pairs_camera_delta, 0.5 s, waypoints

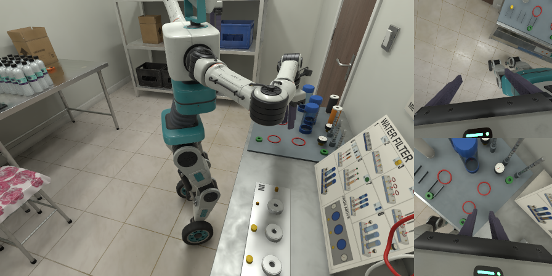R 337 -62 904, 18 76 62, 30 55 -77, 36. L 46 -572 1206, 3 80 59, 20 58 -79, 128. Base. Camera 633, -3 -80 -59

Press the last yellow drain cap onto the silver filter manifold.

R: position x=+44 y=-123 z=+141 rotation rx=+2.0 ry=-22.2 rz=-20.7 | L: position x=+0 y=+0 z=+0 rotation rx=-0.1 ry=+0.0 rz=+0.0 | base forward=+0 left=+0 turn_left=+0.0
